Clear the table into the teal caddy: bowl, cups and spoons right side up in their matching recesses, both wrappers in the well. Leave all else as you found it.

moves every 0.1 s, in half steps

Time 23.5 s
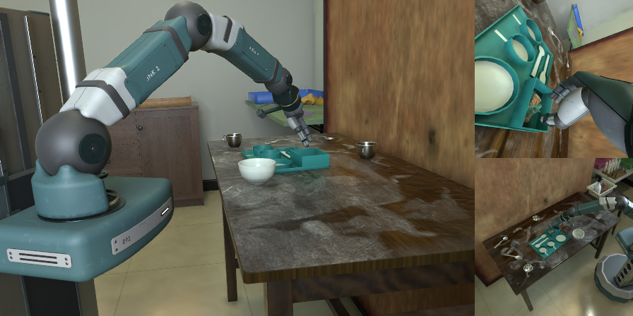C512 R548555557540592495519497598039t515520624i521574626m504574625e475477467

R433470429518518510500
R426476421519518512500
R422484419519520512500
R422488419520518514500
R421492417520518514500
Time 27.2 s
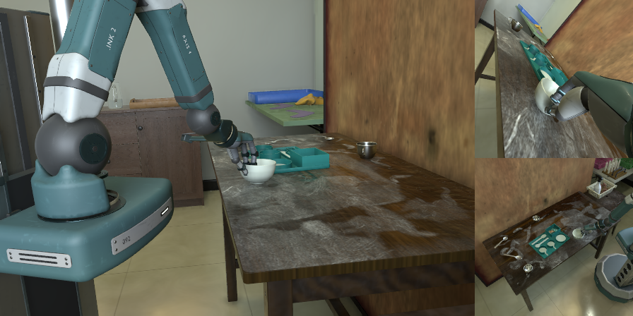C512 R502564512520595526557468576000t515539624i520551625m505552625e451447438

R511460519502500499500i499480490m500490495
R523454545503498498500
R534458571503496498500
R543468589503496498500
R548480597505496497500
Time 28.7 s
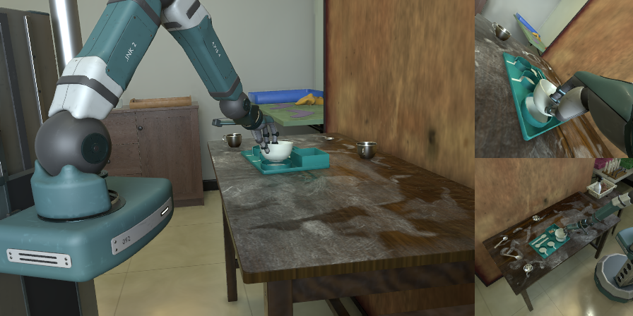C512 R519558546522592532552462576000t515539624i521551625m502552625e460458454

R498504497509500495500
R495510496514500492500
R496522498514500492500
R499530498509500495500
R499530498
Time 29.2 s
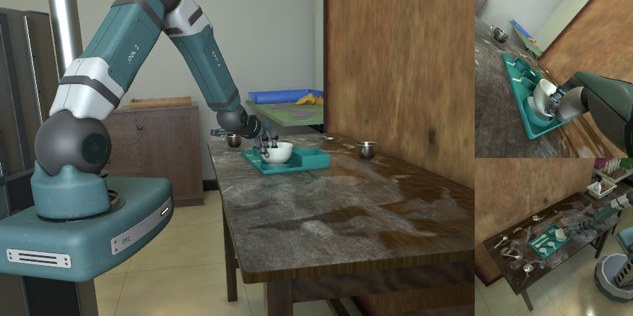C512 R519562546526588539550453573000t515539624i521551625m502552625e462460457

R499520498
hold
hold
hold
R500500500t501515495i499490496m502494497
Rt500501500i500499500m500499500
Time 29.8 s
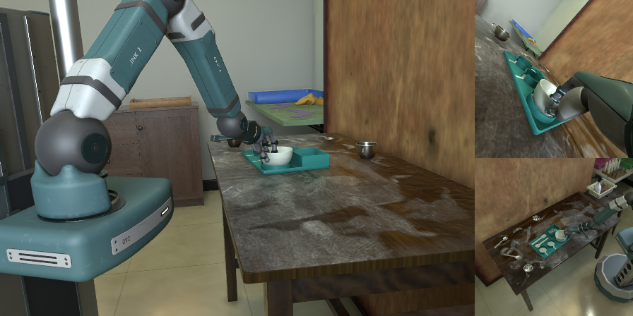C512 R519564546526588539550453573000t515539624i522551626m502552625e463462458

Rt500498500i500502500m499502500
Rt500496500i500506501m499504500
Rt500490499i500512499m499509500
Rt500481499i500520498m501519499
Rt500488500i499515499m501516499
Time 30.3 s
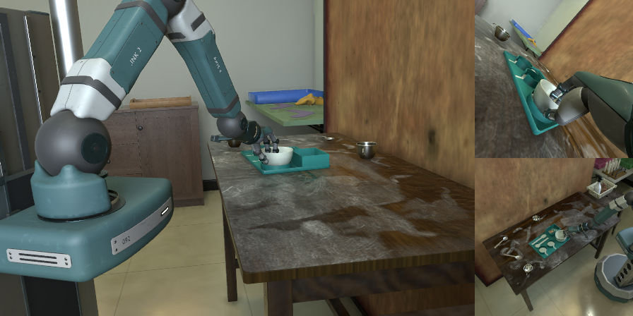C512 R519564546526588539550453572013t515531624i522560626m501559626e463462458

Ri499508500m502509500
Rt500500501
Rm501500500
Rm501500500
hold
R499492498
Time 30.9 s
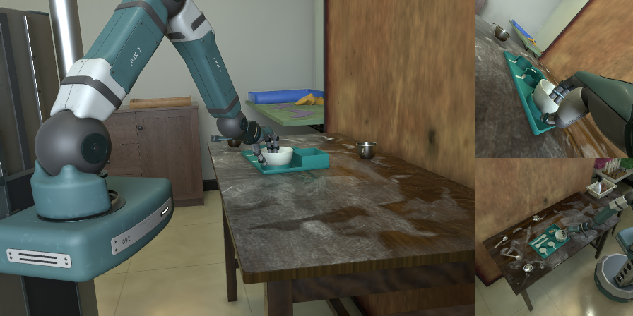C512 R519564546526588539550453572034t515522625i521571625m504571625e463462458

R497478495
R497456488
R499436479498502501500
R509436457495506503500
R524456424489512509500
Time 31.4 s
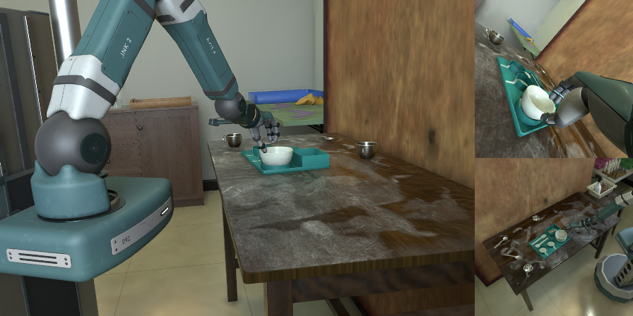C512 R519552540526589536553455572034t515522625i521571625m504572625e459455450

R536474398486518511500
R538484390484520512500
R536490386485520514500
R533494386485520514500
R532494384485522514500
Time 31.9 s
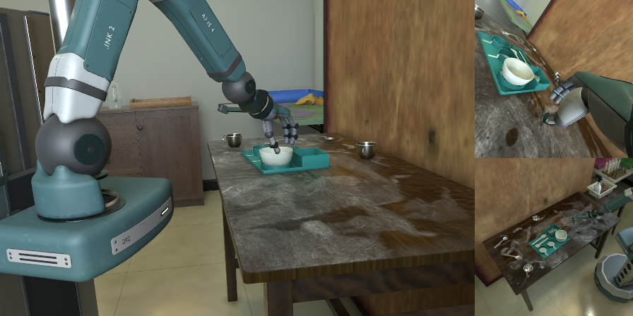C512 R527549511520596521569471566034t515522625i521571625m504572625e454447435

R531494382486522516500
R528496382486524516500
R526496381488524515500
R525498379489526516500
R522498379489526516500
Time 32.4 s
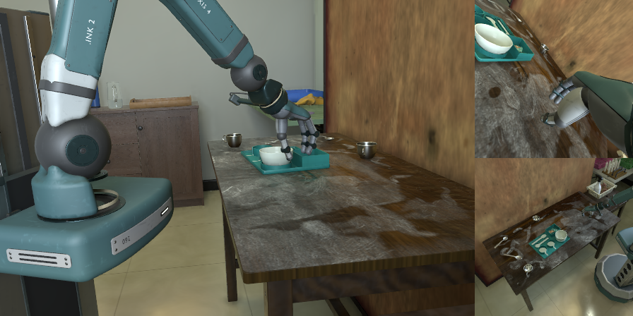C512 R532548482510599508585488552034t515522625i521571625m504572625e449443424

R519498378489526516500
R516498377490528518500
R515498376490528518500
R513500375492530517500
R510500374493530519500
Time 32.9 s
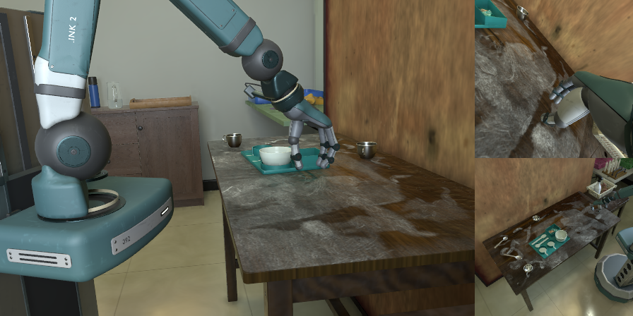C512 R534548452495600501595504530034t515522625i521571625m504572625e444442417

R507500374493532519500
R506500372494532518500
R501500371495532519500
R499500372497532518500
R496502371497534518500
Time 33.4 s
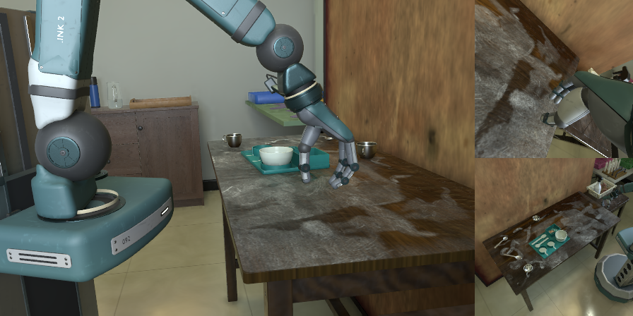C512 R534548422479598501598521502034t515522625i521571625m504572625e443441413

R493502370500534519500
R490502368500534519500
R488502369501534521500
R483502369503534520500
R482502371504534518500
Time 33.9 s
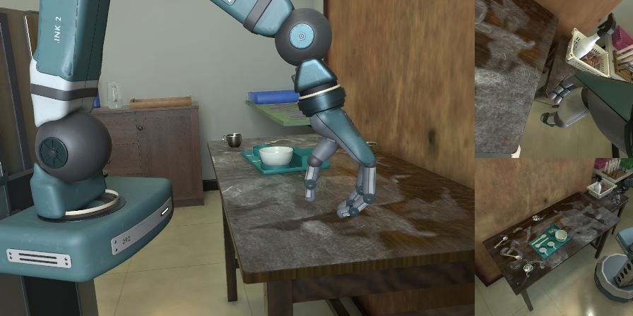C512 R530548391465593512589537474034t515522625i521571625m504572625e448442408

R479502370505534520500
R476504369507534519500
R474504370507534519500
R470504375509532518500
R470504382510530517500
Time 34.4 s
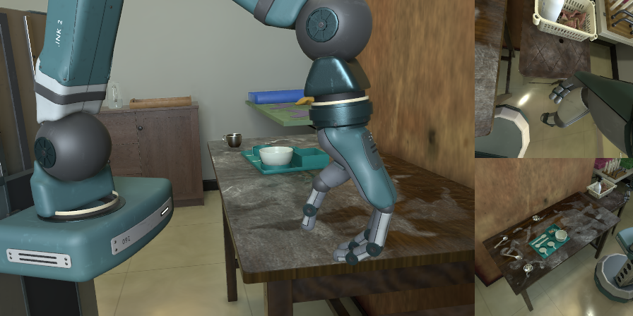C512 R523548361456584530570554453034t515522625i521571625m504572625e456446398

R474504401509524515500
R482504429506518510500
R489504460503510505500
R495502484501504502500
hold
